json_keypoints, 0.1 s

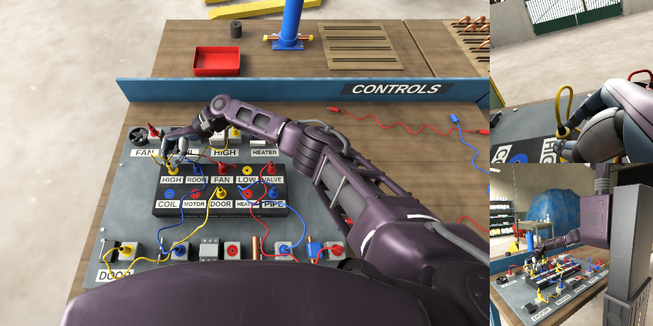R 390 196 87, -75 31 -58, 35 94 5, 4, tips 14 27 104, 13 51 105, 6 38 53, -9 36 47, -18 35 43. Base. Head 0 62. Camera 116 -1 608, 47 0 -88, 0 -100 0
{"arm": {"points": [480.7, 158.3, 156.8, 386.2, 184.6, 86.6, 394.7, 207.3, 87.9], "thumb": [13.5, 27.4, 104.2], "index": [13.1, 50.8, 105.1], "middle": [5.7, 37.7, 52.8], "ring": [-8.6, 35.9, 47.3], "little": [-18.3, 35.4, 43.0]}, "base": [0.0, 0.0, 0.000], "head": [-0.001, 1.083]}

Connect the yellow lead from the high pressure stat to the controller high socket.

{"arm": {"points": [480.6, 158.8, 153.5, 386.8, 187.1, 83.5, 393.8, 205.8, 84.5], "thumb": [14.1, 38.5, 100.6], "index": [14.9, 39.5, 101.3], "middle": [5.6, 37.1, 53.4], "ring": [-8.9, 35.3, 46.9], "little": [-18.0, 35.4, 43.0]}, "head": [0.002, 1.082]}
